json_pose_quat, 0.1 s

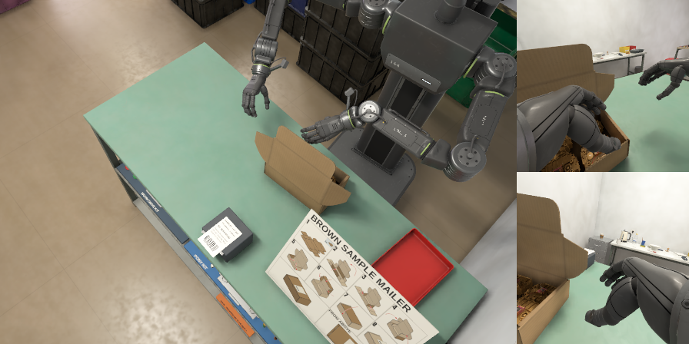R 503 -332 960, 27 53 -80, 96 -11 25, 52, tips 12 7 104, 18 71 105, 4 72 106, -11 72 102, -23 73 92. L 465 -155 979, -3 -61 -79, -97 22 -13, 52, tips 13 -7 105, 18 -71 106, 3 -72 105, -10 -72 102, -23 -74 91. Base. Camera 1203 162 2084, -40 -27 -88, -63 78 4
{"right": {"position": [0.503, -0.332, 0.960], "rotation": [0.103, -0.682, -0.659, -0.298], "gripper": 0.052, "thumb": [0.012, 0.007, 0.104], "index": [0.018, 0.071, 0.105], "middle": [0.004, 0.072, 0.106], "ring": [-0.011, 0.072, 0.102], "little": [-0.023, 0.073, 0.092]}, "left": {"position": [0.465, -0.155, 0.979], "rotation": [0.210, 0.574, -0.751, 0.249], "gripper": 0.052, "thumb": [0.013, -0.007, 0.105], "index": [0.018, -0.071, 0.106], "middle": [0.003, -0.072, 0.105], "ring": [-0.010, -0.072, 0.102], "little": [-0.023, -0.074, 0.091]}, "base": [0.000, 0.000, 0.000]}

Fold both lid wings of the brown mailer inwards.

{"right": {"position": [0.508, -0.332, 0.962], "rotation": [0.102, -0.701, -0.630, -0.317], "index": [0.018, 0.072, 0.106]}, "left": {"position": [0.471, -0.143, 0.997], "rotation": [0.240, 0.590, -0.698, 0.327], "index": [0.018, -0.072, 0.106]}}
